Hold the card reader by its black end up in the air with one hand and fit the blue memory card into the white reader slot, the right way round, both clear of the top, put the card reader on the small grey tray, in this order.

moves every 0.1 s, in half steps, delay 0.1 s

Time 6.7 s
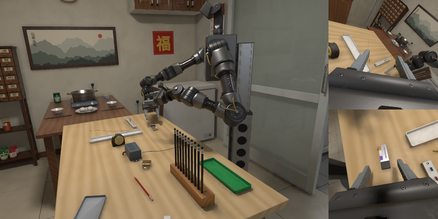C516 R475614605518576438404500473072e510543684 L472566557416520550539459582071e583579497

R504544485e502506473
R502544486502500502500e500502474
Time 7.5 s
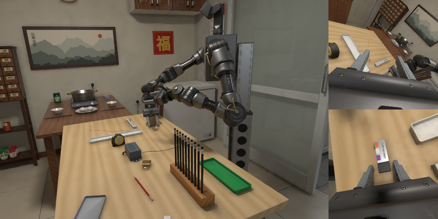C516 R476626601517577438404500473052e510544675 L472566557416520550539459582071e583579497

hold
R500500500500500500460
R500500500500500500460
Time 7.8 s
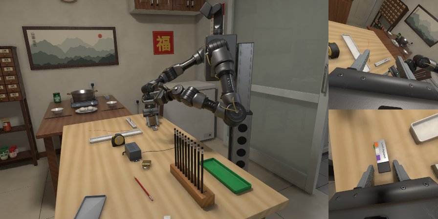C516 R476626601517577438404500473052e510544675 L472566557416520550539459582071e583579497

R500500500500500500460
R500500500500500500460
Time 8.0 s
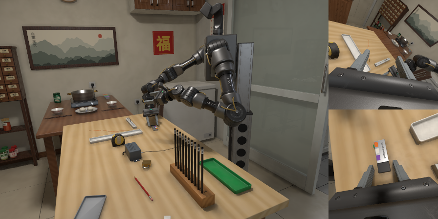C516 R476626601517577438404500473043e510544675 L472566557416520550539459582071e583579497

R500500500500500500464
hold
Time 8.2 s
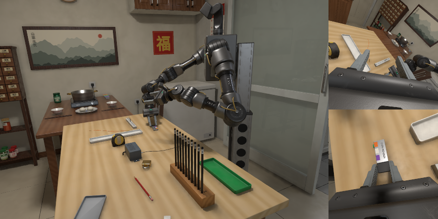C516 R476626601517577439404500473031e510544675 L472566557416520550539459582071e583579497

R500498500
R500490500
R500480500
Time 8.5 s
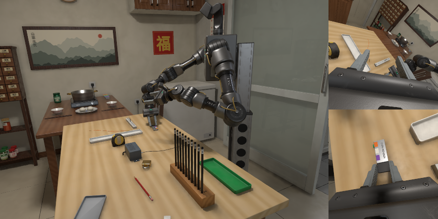C516 R476626601517577439404500473030e510544675 L472566557416520550539459582071e583579497

R500466502500504498500
R500452500497508496500
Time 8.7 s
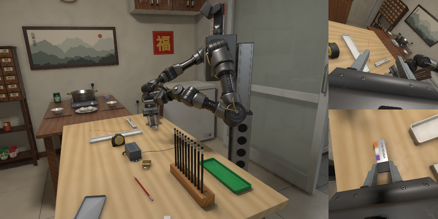C516 R476624601517577439404500473030e510543676 L472566557416520550539459582071e583579497

R500436500495518491500
R498422502494528485500
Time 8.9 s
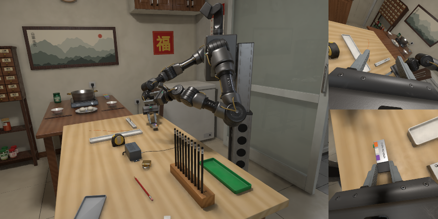C516 R476620601516577438403501475030e509543680 L472566557416520550539459582071e583579497

R498420516494534483500
R498424531494534483500 L501502504
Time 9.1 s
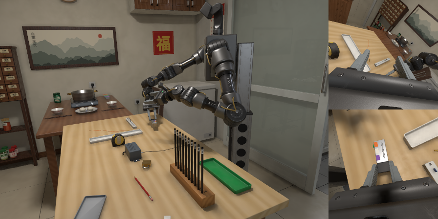C516 R476612601514575435401505485030e509542686 L472566557416520550539459582071e583579497

R501438548492534483500 L499512518493500495500
R501452563491534481500 L493526537489500492500
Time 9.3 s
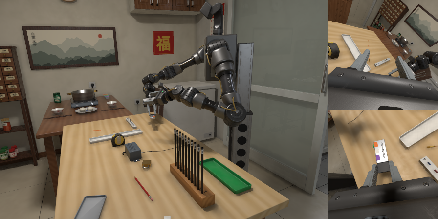C516 R475605604510573432401511497030e511542694 L472566558416520550539459582071e583579497

R500468573493536481500 L486542561482500484500
R499474577493536481500 L483556577475498479500
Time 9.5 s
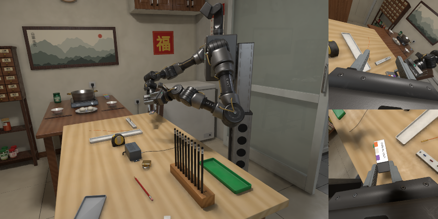C516 R476599610506570429402517509030e513544703 L472569561416524549538461584071e580580498

R499476579494534483500 L482560585473498478500
R499476577492534483500 L484562585473500478500
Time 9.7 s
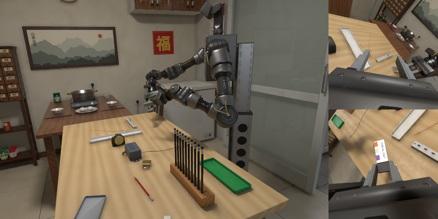C516 R476596618501569427405524521030e517545712 L470574568418534546535465587071e573584504

R499476577494534483500 L486562585473500478500
R499476579494534483500 L484562585471500478500
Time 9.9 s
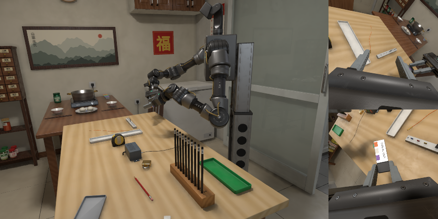C516 R475594625496567426410530531030e522546720 L468581577421544542532471590071e566587512

R499476579494534483500 L484560585473498478500
R499476577494532483500 L484558583473500480500e453512581
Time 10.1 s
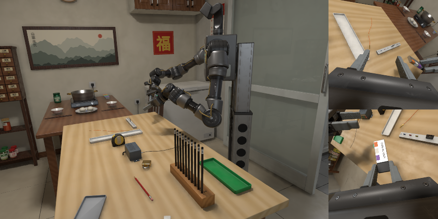C516 R475591633491566425416536541030e527547727 L466587586424554537530478593071e559590522

R499476577494534483500 L488560587473500478500e420488534
R499476577494534485500 L487560581473500478500e391470512
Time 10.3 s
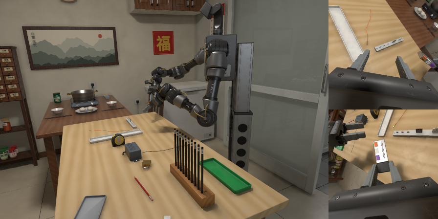C516 R475589641486565425424542550030e531547733 L465593594428562532528484595071e555592531

R499478577494534483500 L489554564477498481500e400470522
R499476579494534483500 L490542554482498484500e434482544
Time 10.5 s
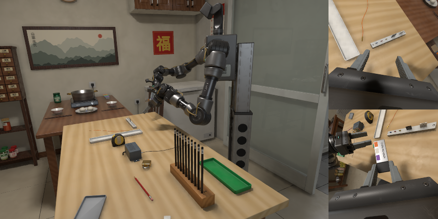C516 R475587649480564426433547558030e536546739 L463599603434571525527492596071e544589532

R499476581494534483500 L496530541486500488500
R502476583494534483500 L498518531491500491500
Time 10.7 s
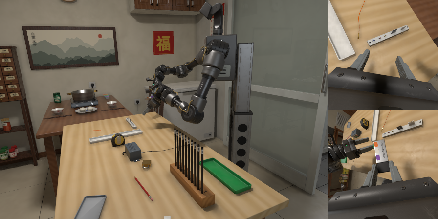C516 R475584657476564427444552564030e541545744 L462604608438576519526497596071e536587535

R501476581494536483500 L500510516
R501476577494534483500
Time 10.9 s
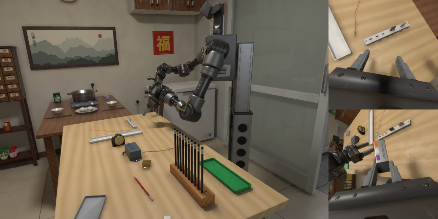C516 R475582666471564429455557569030e546543749 L462606612440578517526500596071e534586540

R499480567494530487500
R498482557496524488500
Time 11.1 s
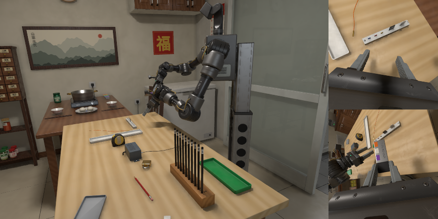C516 R475580674466564431468561573030e551541753 L461606613441579516526500597071e533586540

R500488540497518492500
R500492528497512494500
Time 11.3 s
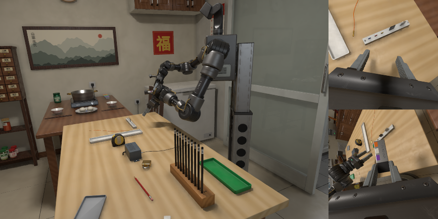C516 R475578680462564433477563574030e554539756 L461606612441579516526500597071e533586540

R500498514
R499498504
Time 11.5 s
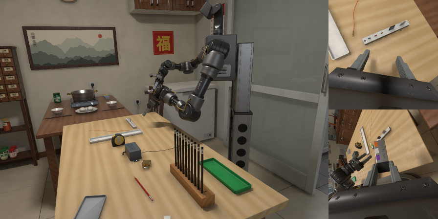C516 R475577683460564435482564574030e556539757 L462606613441579516526500597071e533586540

hold
hold
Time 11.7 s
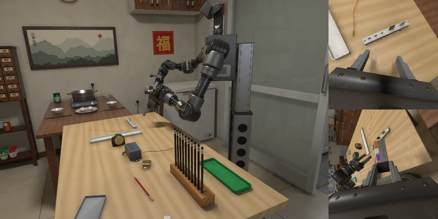C516 R475577684460564435482565574030e556538758 L461606612441579516526500597071e533586540

hold
L494500499495506497460
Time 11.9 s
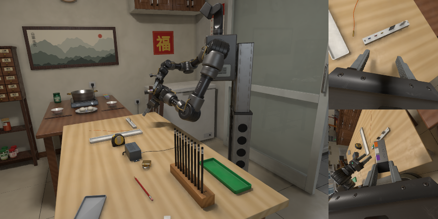C516 R475577684460565435482564574030e556538758 L461606612441579516526500597071e533586540

L487502496493512493460
L481506495490520487460
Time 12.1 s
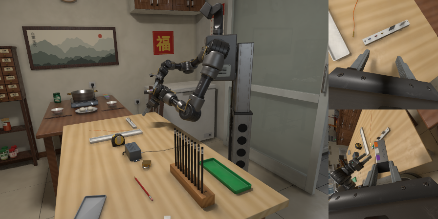C516 R475577684460565435482564574030e556538758 L460606612442580516529501596071e534587542

L479510491486526486460
L476512489483528482466
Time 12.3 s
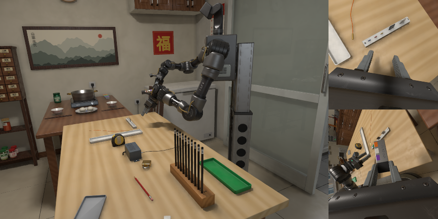C516 R475577684460565435482564574030e556538758 L459607612447583518536503593045e539589550

L474510488483528482500
L474510490485528482500
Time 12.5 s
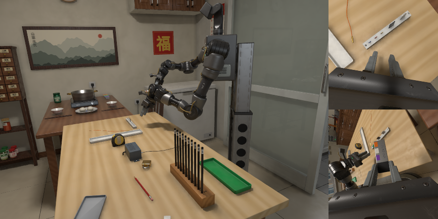C516 R475577684460564435482564574030e556538758 L456608610455587518546506589024e541589560

L474510488486528484500
L474510488485528482500e452466549
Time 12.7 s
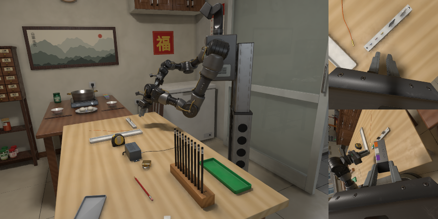C516 R475577684460564435482564574030e556538758 L453609609462591518555507583018e539588568

L474508488483528482500e443460540
L474506490483528482500e438458531
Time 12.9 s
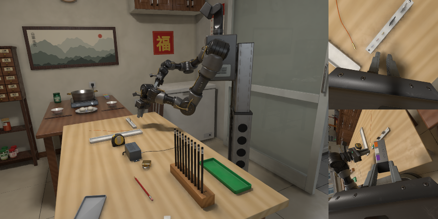C516 R475577684460564435482564574030e556538757 L451611608469594516563507577018e535585573

L474508488483528482500e438458519
L474508488485528482500e435454509
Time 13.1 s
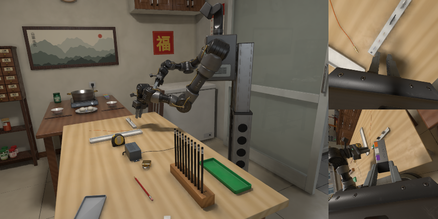C516 R475577684460564435482564574030e556538757 L448611607477596513571508570018e529580576

L474508486486528484500e433450499
L476512485486528484500e430448490
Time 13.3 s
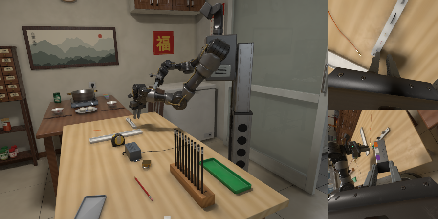C516 R475577684460564435482564574030e556538757 L446612606484598510578506562018e522576577

L476516487486528484500e428444480
L482524490488524484500e436448475
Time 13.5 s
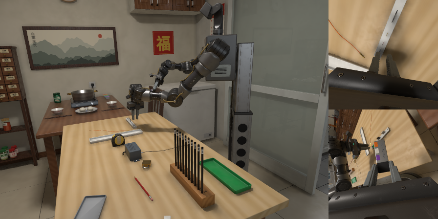C516 R475577684460564435482564574030e556538758 L443614605490599506585505553018e515571576

L489528492490520487500e448454473
L495532493493514491500e462466475
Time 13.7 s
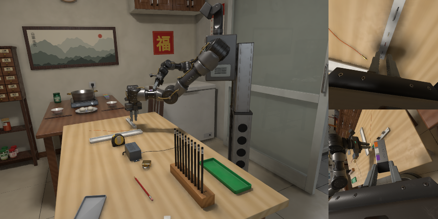C516 R475577684460565435482564574030e556538758 L441617604496600503589502546018e508565574

L499528496e473476480
L502524498498504498500e482484486
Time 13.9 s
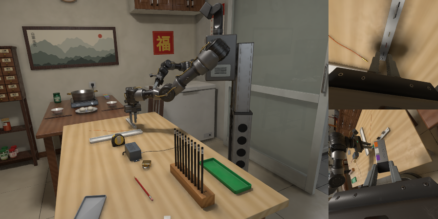C516 R475577684460564435482564574030e556538758 L441620603499600500591501542018e504561571

L500516500e489488492
L500508500500502498500e495494497
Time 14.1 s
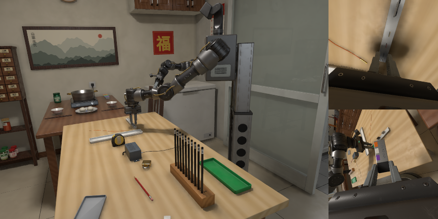C516 R475577684460564435482564574030e556538757 L441622603499600499591501541018e502559570

Le498498498
hold
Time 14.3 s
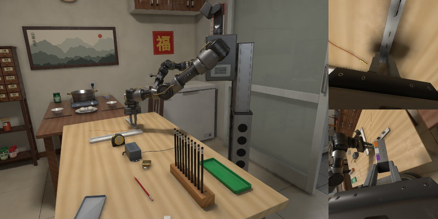C516 R475577684460564435482564574030e556538757 L441623603500600499592500540018e501559569

hold
hold
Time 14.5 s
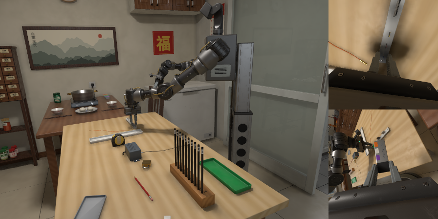C516 R475577684460564435482564574030e556538757 L441623603500600500591500540018e501559569

L500500498500500500482
hold
hold
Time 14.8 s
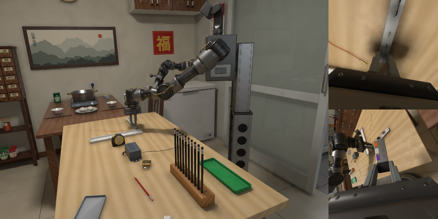C516 R475577684460564435482564574030e556538757 L441623603500600500591500540018e501559569

hold
hold
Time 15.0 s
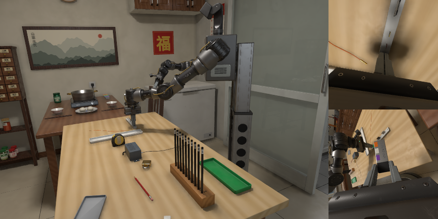C516 R475577684460564435482564574030e556538758 L441623603500600500591500540000e501559569

hold
Le493492497
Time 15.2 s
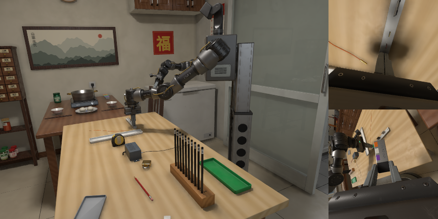C516 R475577684460564435482564574030e556538758 L441623603500600500591500540000e501559569

L500500502e483478492
Le472464490
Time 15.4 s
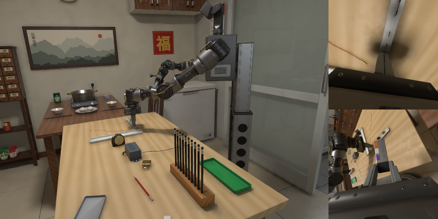C516 R475577684460564435482564574030e556538758 L441623603500600500592500540000e501558569

Le468458490
Le471458492
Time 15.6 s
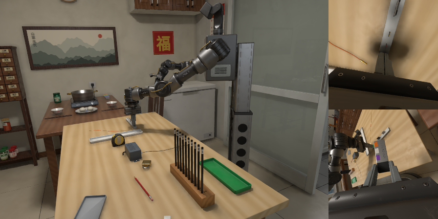C516 R475577683460565435482564574030e556538757 L441623603500600499592500540000e498555568

Le475460495
Le478462499
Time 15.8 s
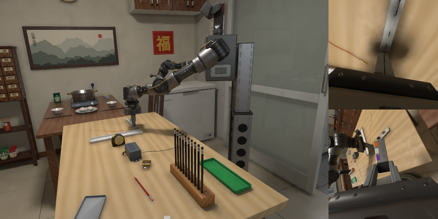C516 R475577684460564435482564574030e556538757 L441623603500600499592500540000e495550567

Le480462503
Le482464505
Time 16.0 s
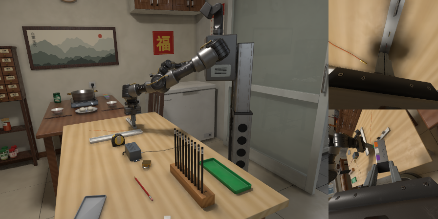C516 R475577684460565435482564574030e556538757 L441623603500600499591500540000e493547567

Le485466506
Le487470508
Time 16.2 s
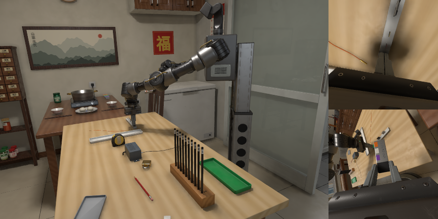C516 R475577684460564435482564574030e556538757 L441623603500600499592500540000e491543568

L498498500e488466512
Le486460516
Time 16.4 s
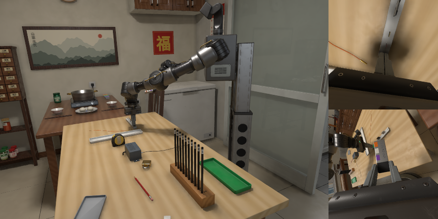C516 R475577684460564435482564574030e556538757 L441623603500600499591500540000e491542568

Le490468514
Le493478507
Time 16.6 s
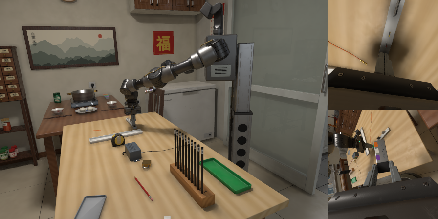C516 R475576684460565435482564574030e556538757 L441623603500600500591500540000e489538570

Le493478507
Le493476507
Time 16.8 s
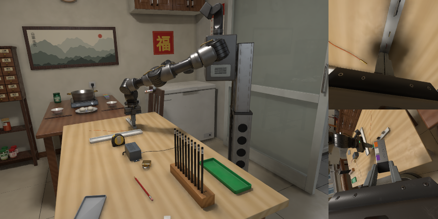C516 R475577684460564435482565574030e556538757 L441623603501600499591500540000e489536571

Le491468509
hold
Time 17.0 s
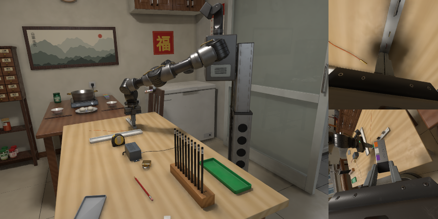C516 R475577684460565435482564574030e556538758 L441623603500600500591500540000e489536571

L498500500500500500500e491464505
Le492470499
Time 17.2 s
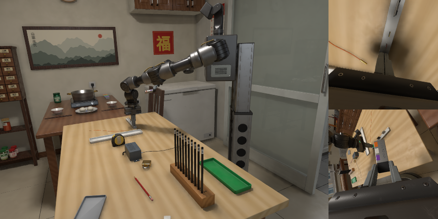C516 R475576683460565435482564574030e556538757 L441622603500600500592500540000e488534572

Le493476495
L498500500e493478495
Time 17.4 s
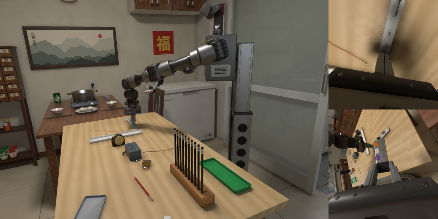C516 R475577684460564435482564574030e556538758 L441623603501600500591500540000e487530572

Le493476495
L498498500e493474493
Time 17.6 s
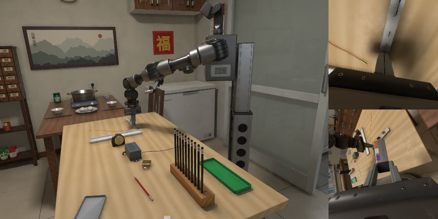C516 R475577684460565435482564574030e556538757 L441623603500600500591500540000e486528572

R500500498 L498492500e493474491
R499502494 L500482500e492478487
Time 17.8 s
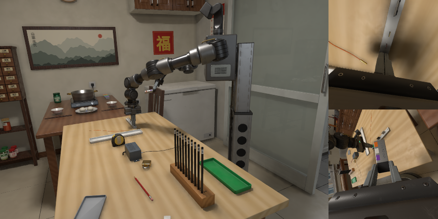C516 R475577684460564435482564574030e556538757 L441623603500600500591500540000e485526571

R498500488 L500472500502496500500
R498502484 L500466500506490497500
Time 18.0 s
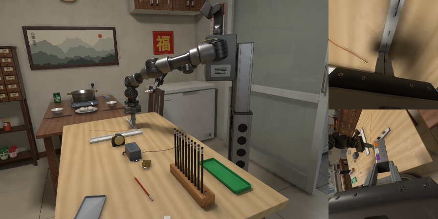C516 R475577683460564435482565574030e556538757 L441620603500600500591500541000e484524570

R497502476 L503462504511480494500
R495504468 L507456507517474492500
